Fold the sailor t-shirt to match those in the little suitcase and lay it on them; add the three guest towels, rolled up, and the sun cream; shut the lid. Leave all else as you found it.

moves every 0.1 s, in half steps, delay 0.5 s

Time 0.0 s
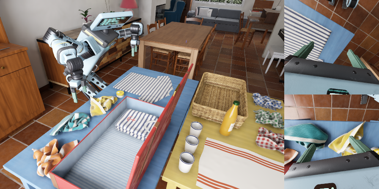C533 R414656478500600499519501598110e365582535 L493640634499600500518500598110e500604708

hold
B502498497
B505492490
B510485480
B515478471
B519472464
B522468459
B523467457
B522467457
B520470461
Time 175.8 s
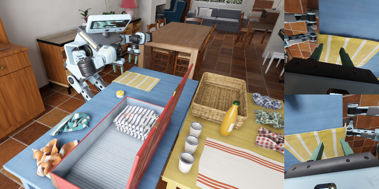C533 R466662578507598518405501531055e425618503 L492662632490598482583498445055e524623711

R549512479496466495500e517502510 L544512473501534494500
R549512479496466495500e522506513 L546512471500534493500
R547512480496466498500e521506512 L546512471500534493500
R547512480495466496500 L546512471500534493500
R549512479496466495500 L546512471498534494500
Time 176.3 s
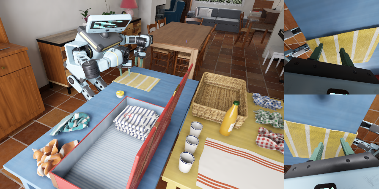C533 R478665573505599516400504502055e428621505 L503665625490598485563495423055e525626706

R549512479496466495500 L546512471498534494500e502498472
R549512479495466496500 L546512471501534494500
R549512479495466496500 L546510471501534494500
R549512479496466495500 L546512471500534493500
R549512479496466495500 L546512471500534493500
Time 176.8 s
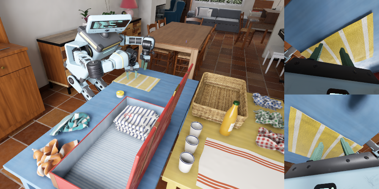C533 R492668568503599514405507470055e434623508 L516669617491599489535493407055e526628699

R550512481495466496500 L546512471498534494500
R549512479495466496500 L546512471498534494500
R549512479496466495500e523496521 L546512471500534493500
R549512479496466495500 L546512471501534494500
R549510479496466495500 L546512471501534494500
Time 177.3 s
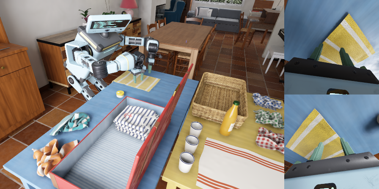C533 R505671562502599511420508441055e441625513 L529672610493599492503492400055e527628690

R546510481495470496500 L543510474498532494500e494492465
R529506489496482498500 L525506484499520496500
R510502497499492498500 L509502496
hold
L500500500
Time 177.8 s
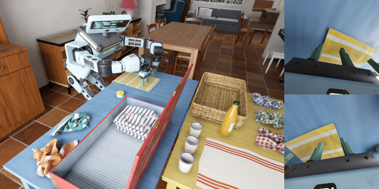C533 R519675556502600508443508418055e448625520 L542676602495600494470492405055e526629680

hold
hold
L502498499
hold
hold
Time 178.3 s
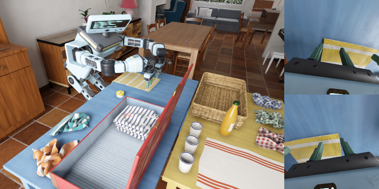C533 R525676554503600506457507410055e451626524 L548677599497600494456493410055e525628674

hold
R499514498 L500514500
R499526498 L501528502
R500532497 L501534502
R500530497 L502530503497500500500
R500520500 L501518502
L500506500500500500500
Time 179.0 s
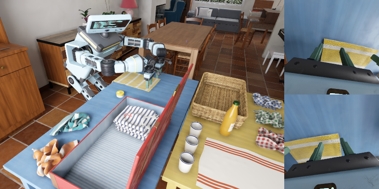C533 R525676554503600506456507410055e451626524 L548677598497600494456493410055e525628674

hold
hold
hold
R500504500 L500506500
R500510500 L500510500
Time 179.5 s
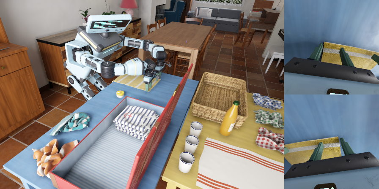C533 R525683553503600506457507410055e451629524 L548684599497600493456492410055e525632675

R500512500 L500512500
R500508500 L502508499
R501506502 L502508499
R501508502 L500508500
R501510502501500502497
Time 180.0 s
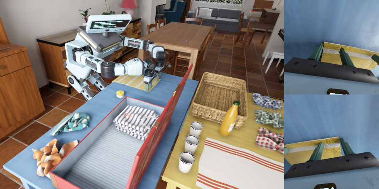C533 R525684553503600506456507410055e451629524 L548685599497600493456493410055e525632675

R501510502503500500496
hold
hold
R502510503500500500503
hold
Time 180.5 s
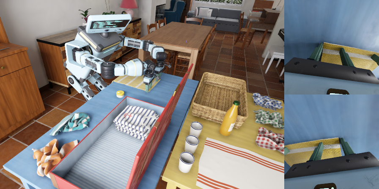C533 R525685553503600506456506410055e451630524 L548686599497600494456493410055e525633675

R500510500503500500500
hold
hold
R501510502502500499490 L500508500498500501490
R501508504502500499490 L499508496498500501490
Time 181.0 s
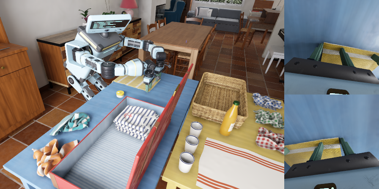C533 R525685553503600505456506410055e451630524 L548686599498600494456493410055e525633675

R504508512503500500490 L496508491501500502460
R507508517501500502490 L493506488501500502490
R509506516501500502490 L493506488498500501490
R508506514500500500490 L495506486498500501490
R505506514500500500490 L495502486500500500490
